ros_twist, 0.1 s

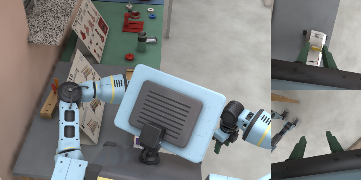R 417 -268 193, 0 -1 -100, 79 -62 1, 54. L 609 106 152, 37 5 -93, 12 -99 0, 33. Base. Camera -515 -68 1316, 72 13 -68, 20 -98 2

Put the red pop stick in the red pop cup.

right_twist: {linear: {x: 0.000, y: 0.000, z: 0.000}, angular: {x: 0.00, y: 0.00, z: 0.00}}
right_gripper: {position: 0.054}
left_twist: {linear: {x: 0.011, y: 0.024, z: 0.076}, angular: {x: 0.03, y: -0.08, z: -0.01}}
left_gripper: {position: 0.043}
cmd_vel: {linear: {x: 0.000, y: 0.000}, angular: {z: 0.00}}
